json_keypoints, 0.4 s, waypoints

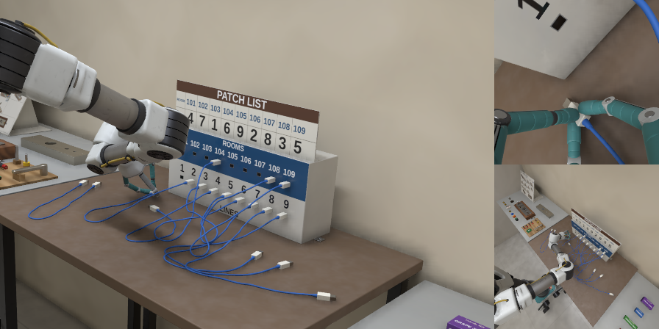R 673 172 16, 67 21 -71, -67 -21 -71, 4, tips 0 -3 195, 11 2 199, -11 3 199. Base. Camera -512 -1253 646, 72 64 -28, 68 -73 7
{"arm": {"points": [591.6, 146.5, 100.8, 680.7, 174.5, 24.4, 664.4, 169.3, 7.3], "thumb": [0.0, -3.3, 195.0], "index": [10.9, 2.5, 198.7], "middle": [-10.7, 2.8, 198.5]}, "base": [0.0, 0.0, 0.000]}

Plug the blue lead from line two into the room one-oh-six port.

{"arm": {"points": [579.7, 141.9, 161.7, 678.1, 169.7, 94.5, 645.8, 160.4, 60.4], "thumb": [0.0, 8.8, 191.0], "index": [-24.1, -9.5, 181.7], "middle": [24.3, -9.3, 181.5]}, "base": [0.2, 0.0, 0.000]}
